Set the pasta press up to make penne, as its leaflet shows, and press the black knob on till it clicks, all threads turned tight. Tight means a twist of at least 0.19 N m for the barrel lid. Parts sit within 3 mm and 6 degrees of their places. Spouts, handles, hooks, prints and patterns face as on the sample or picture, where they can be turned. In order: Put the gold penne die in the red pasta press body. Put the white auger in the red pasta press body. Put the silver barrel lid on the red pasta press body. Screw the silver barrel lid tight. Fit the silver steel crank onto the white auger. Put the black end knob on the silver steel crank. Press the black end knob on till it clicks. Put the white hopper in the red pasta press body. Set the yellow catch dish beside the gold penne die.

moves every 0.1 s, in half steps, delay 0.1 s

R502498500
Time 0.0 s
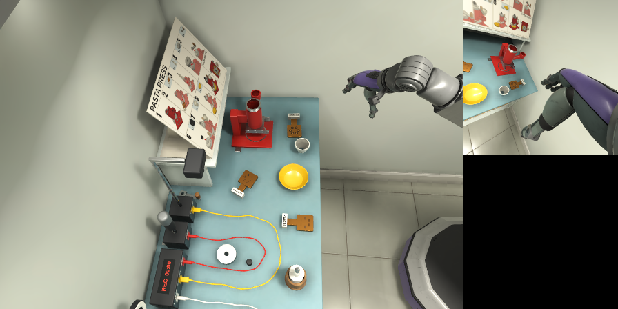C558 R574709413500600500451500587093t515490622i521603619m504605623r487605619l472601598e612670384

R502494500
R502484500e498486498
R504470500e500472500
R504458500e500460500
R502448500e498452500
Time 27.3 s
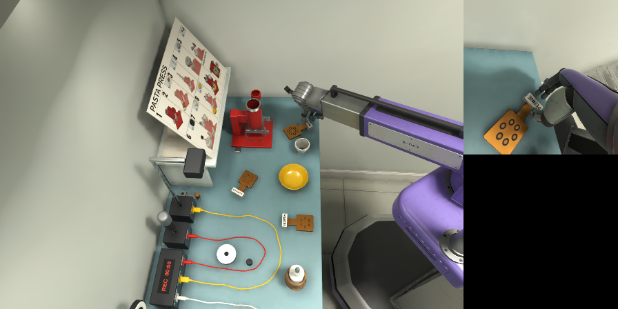C558 R549794462482597486577523560028t515526622i524569623m506569623r491531577l482532569e557733434

R502496500506464495500l500500502
R502498500506462495500
R500498500506462495500
R500498500506462497500
R500498500506462497500
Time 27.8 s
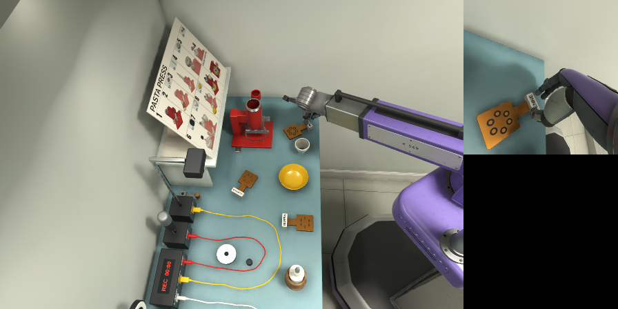C558 R549794462490598485555518581028t515526622i524569623m506569623r491531578l481532571e560733429

R502498498506462497500
R502498498506464499500
R502498498506464499500
R502498500508462499500
R502498500508462499500
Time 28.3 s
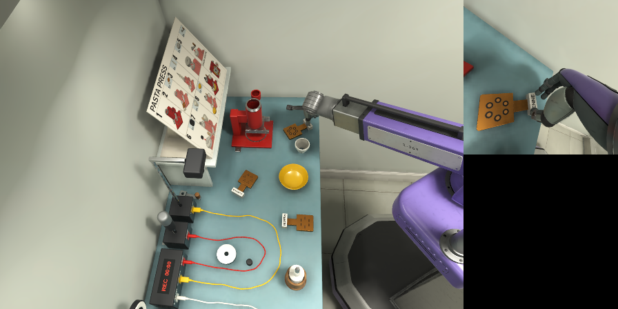C558 R549794462498599489521511597028t515526622i524569623m506569623r491531578l481532571e565734425

R502498498506464501500
R502498498506462501500
R502498500506462501500
R502498500506462501500
R502498498506464501500
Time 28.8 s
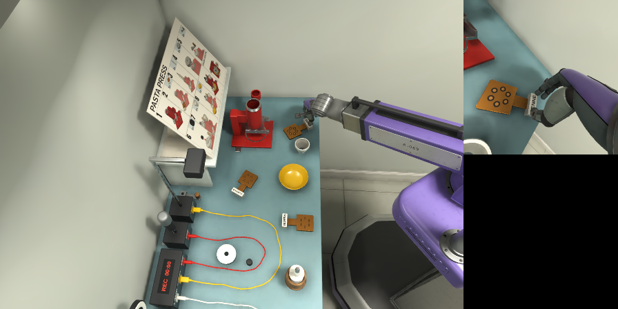C558 R549794462501600495486505599028t515526622i524569623m506569623r491531578l481532571e573735422

R502498498506464503500
R504500500506462503500
R504498500506462503500
R502498500506462503500
R502498500507462505500
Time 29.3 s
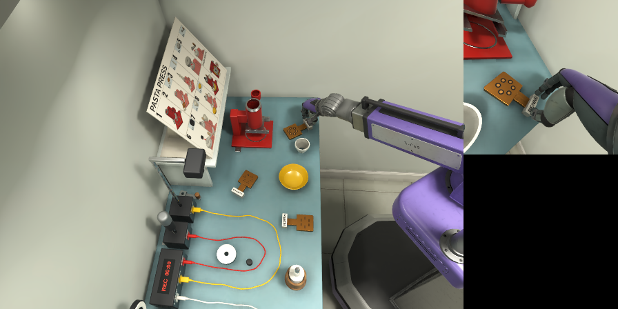C558 R549794462500600501453499588028t515526622i524569623m506569623r491531578l481532571e581736422

R502498500507464505500
R504498500505464506500
R504500500505462506500
R504500500505462506500
R502498500505462506500
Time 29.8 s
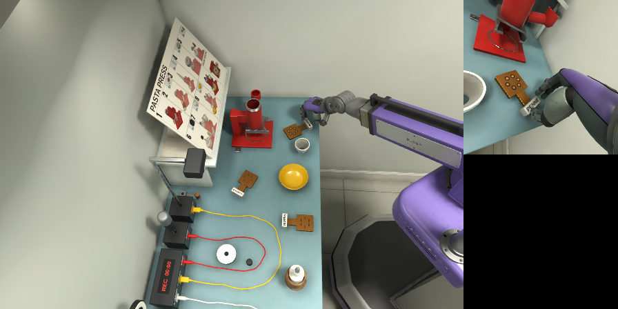C558 R549794462495600505427493567028t515526622i524569623m506569623r491531578l481532571e589737425

R502498500505462506500
R504498500503460506500
R504498500503462506500
R502498502503462506500
R502500500501462506500
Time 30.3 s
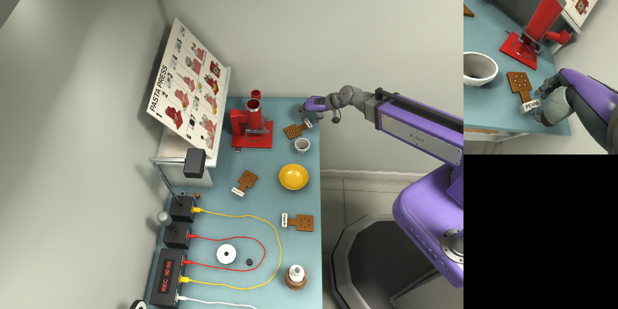C558 R549794462488599505409487538028t515526622i524569623m506569623r491531578l481532571e594739432

R502500500501462508500
R504498502501462508500
R504498502501462508500
R502500502501462506500
R502500502499462506500
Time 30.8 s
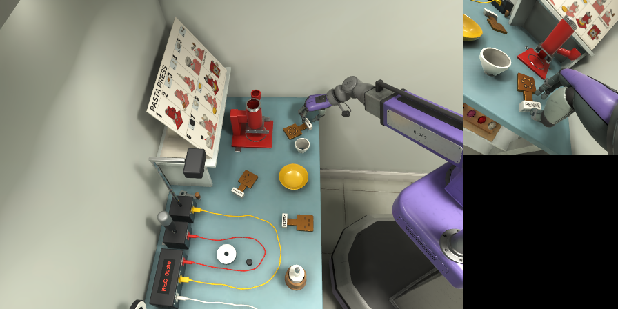C558 R549794462481598502402481508028t515526622i524569623m506569623r491531578l481532571e598741442

R502500502499462506500
R502498502499462506500
R502498502499462506500
R502500502497466506500
R502500502497470506500
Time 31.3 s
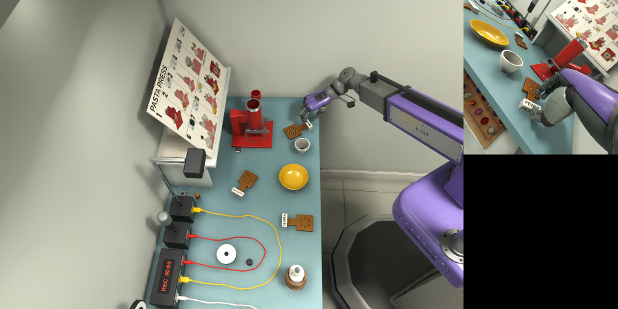C558 R549794462476597494407475474028t515526622i524569623m506569623r491531578l481532571e597743455

R502500500498480504500
R502498500
hold
hold
hold
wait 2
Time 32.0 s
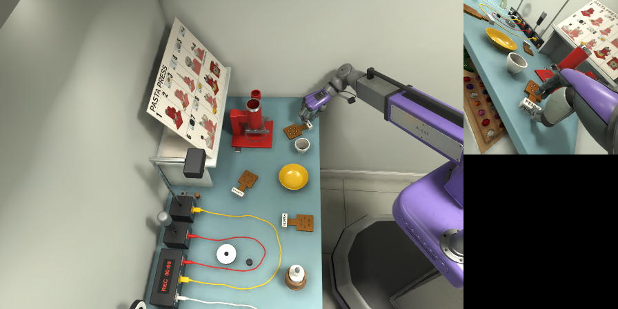C558 R549794462474596489412472461028t515526622i524569623m506569623r491531578l481532571e595745461

R500512498500500498500
R500524498
R500528498
R500524500
R500514500
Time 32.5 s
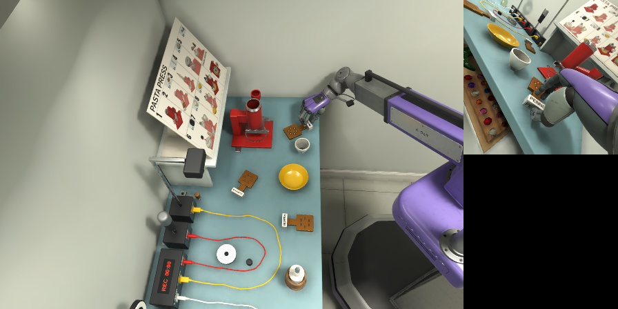C558 R549799462475596489412473461028t515526622i524569623m506569623r491531578l481532571e594748461

R502504500
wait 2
R502500500t500502500i500499500m500499500
Rt500505500i500496500m500496500
Rt500505500m500496500
Rt500505500i500496500m500496500
Rt500505500i500496500m500496500
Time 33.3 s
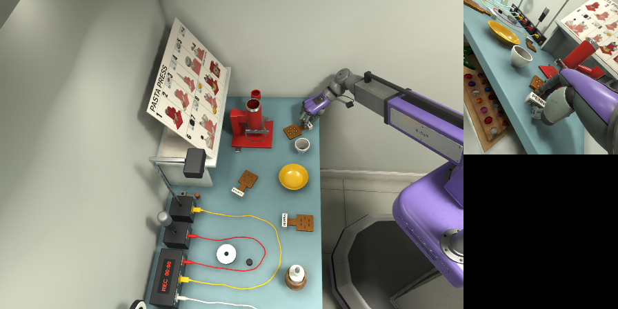C558 R549800462475596489412473461021t515530622i524566623m506566623r491531578l481532571e594750461

Rt500500499i500495499m500496500
Ri499500500m500495500
Rt501510496i499496499m500497498r500499498l501500499
Rt502521493i498493498m500494497r500499496l502499497
Rt503528489i498488497m499490495l502499496
Rt503525490i498488497m499489495r500499496l502499496
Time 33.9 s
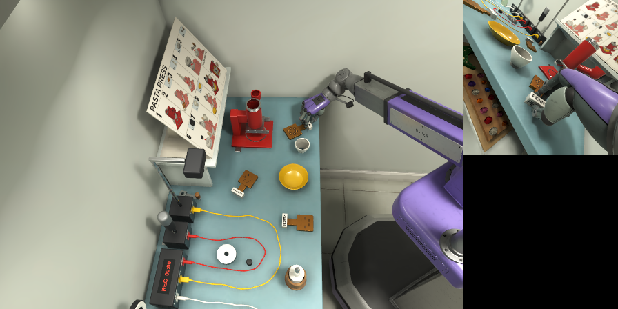C558 R549800462475596489412473461016t515532621i524562623m506562623r491531578l482532570e594750461

Rt503523490i498487497m499488495r500499496l502499496
Ri498486496r500499496l501499496
R500484498r500499496l501499496
R500470496498502500500r500499496l501500497
R493458489498510502500r500499496l501500497
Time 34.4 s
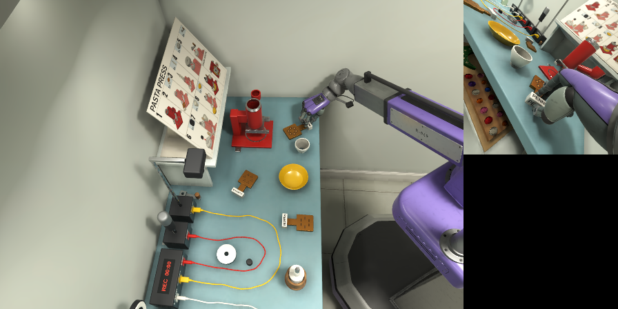C558 R549800462476596489412473461014t515534622i523562623m506562623r492529572l483530562e594749461

R484448482500520502500r500499496
R477450472500526502500
R474460467500530502500r500500496l500501499
R472466467500532502500
R472466467500534502500
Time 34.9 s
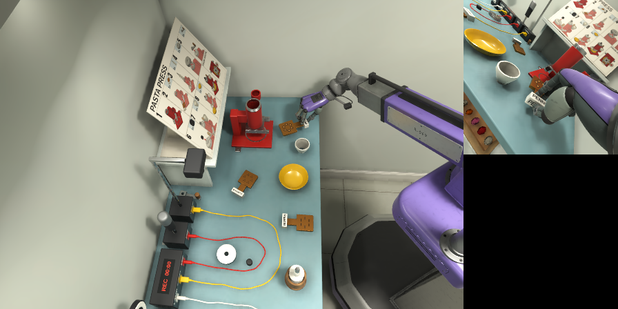C558 R544789457474596493406473478014t514534621i523563623m506563623r492528568l484530559e593740449

R477468472500534502500m500488494r500500497l500501499
R484472478500532502500
R488478483500528502500
R495484488500522504500
R499490494500512504500
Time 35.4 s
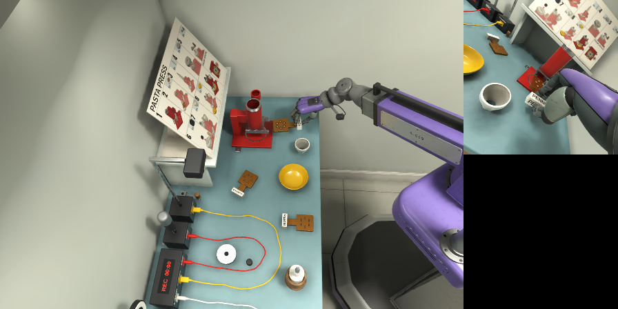C558 R537782451474596501404474506014t515534621i523563623m506563623r492528565l483531556e591734433

hold
hold
hold
R502496500
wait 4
R492498501500502500500
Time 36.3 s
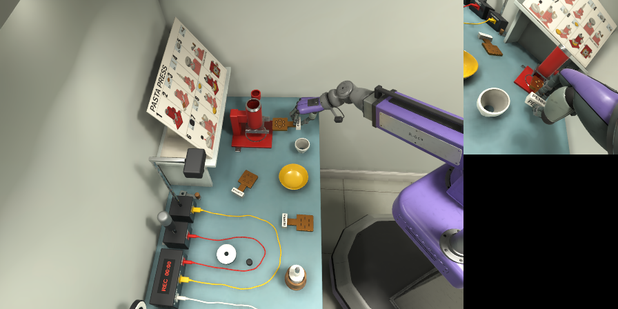C558 R537782450473596503404473511014t515534621i523563623m507563623r492528565l483531556e592733430

R482498502500504498500
R478498502
R480498500
R482500502
R484500502
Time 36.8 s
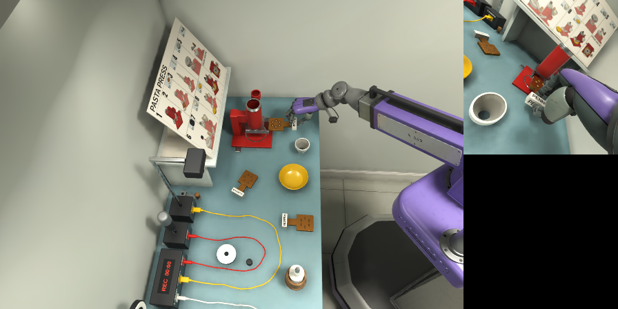C558 R533782451474597503404474512014t515534621i523563623m507563623r492528565l483531556e587733430

R482500502
R478498502
R474498503
R472496503
R468496503500500504500i499487496m499487494r500500498
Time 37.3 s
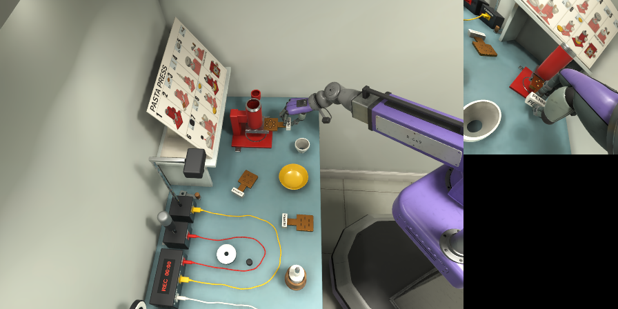C558 R527783451474597503404474512014t515534621i523562623m507563622r492528565l483531556e582734432

R464498504501500506500t504522491
R464498504
R464498504500500504500
R472498503500500504500
R480498502500500504500
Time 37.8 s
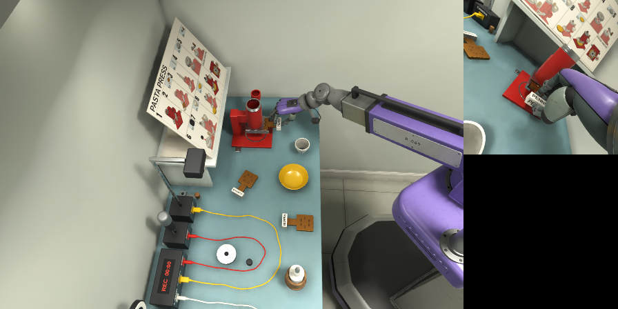C558 R517783452472596503405472512014t515534622i524562623m506562622r492528564l483531556e574735433

R484496502500500504500
R484496502
R490496501
hold
hold
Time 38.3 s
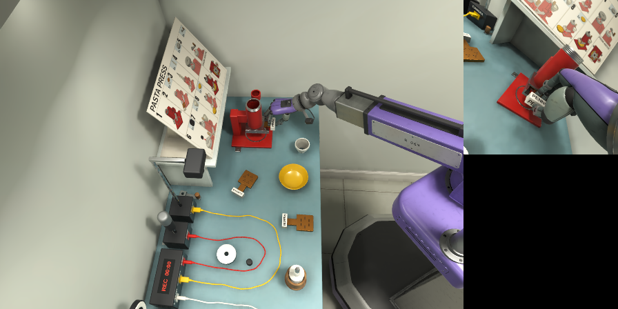C558 R512784453471596503405471512014t515533622i524562622m506562622r492528564l483531556e570736434

R500498500t502517493i499491498m499491496
Rt501506498i500497499m500497499r500500499
Rt500499500i500501500m500501500r500500501
Rr499500500
Ri500501500m500501500r500500499
Rt500500499i500501500m500501500r500500499
Rt500498500i500503500m500503500
Rt500494500i500505500m500505500r500500503l500499504
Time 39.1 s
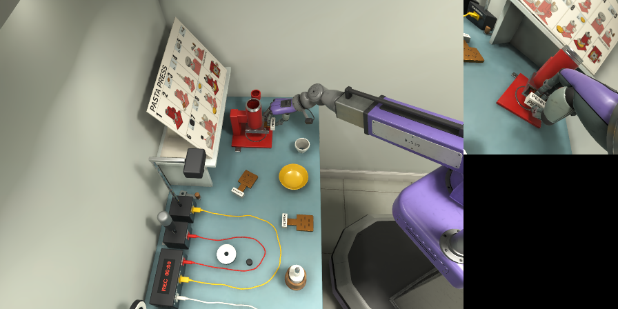C558 R512783453470595503405470512018t515531622i524564623m506564623r492528565l483531556e570736434

Rr500499505l499500505
Rt500498500i500501500m500501500r499502509l500500506
R504486500t500501500l500500506
R508470497r499503507l500501509
R508462485500496500500r500502505
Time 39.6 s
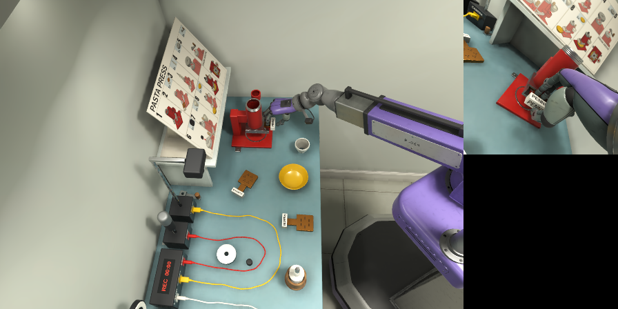C558 R511783453470595503405470512027t515526622i524567623m506568623r492530573l482531563e570736434

R508464467500492498500t500501500r500501503
R502470439500484496500l500501502
R497476416500474496500
R495482402500470496500l500501501
R495484396500468496500
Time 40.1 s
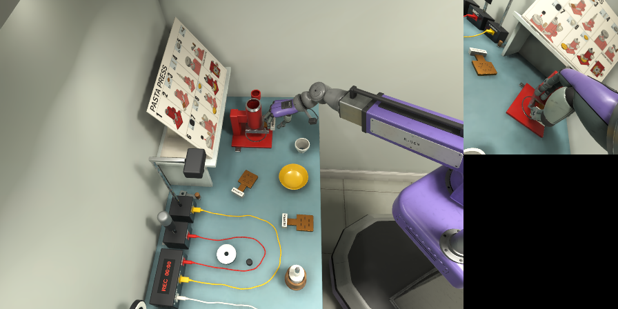C558 R512775441472596500404472501025t515527622i524567623m506567623r491531578l482532570e570728427

R495484394500468496500
R495482394500468496500
R495482396500468496500
R495482394500468496500
R495482396500470496500
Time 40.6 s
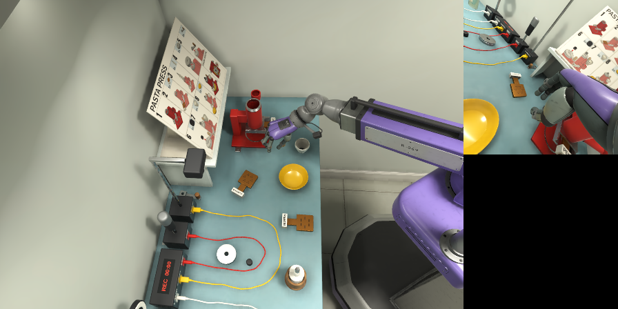C558 R510771413477597494406476474025t515528622i524567623m506567623r491531578l482532570e566723412

R495480394500470496500
R494478392502468496500
R495478394502468496500
R497476396502470496500
R497474396502472496500
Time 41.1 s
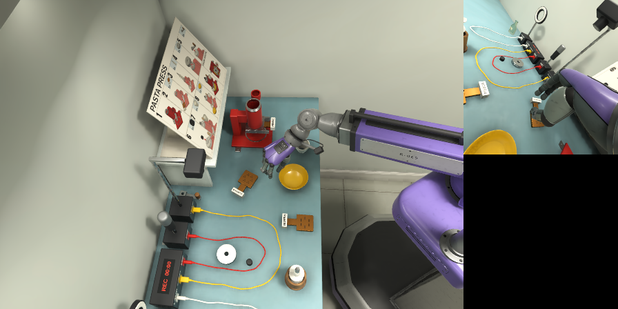C558 R508766385484598491416481449025t515528622i524567623m506567623r491531578l482532570e560718396

R497470398502472496500
R499468396502472496500
R501466397502472496500
R503464399502474496500
R507466399504474496500
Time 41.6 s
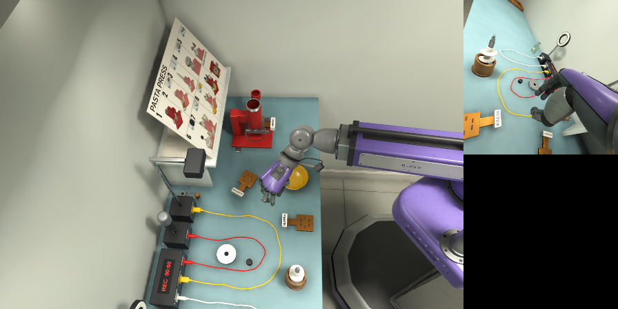C558 R508758358490599490431487429025t515528622i524567623m506567623r491531578l482532570e553710378

R511470394504472496500
R517480396504472498500
R523492397506474497500
R531502398506474495500
R535510398506474495500
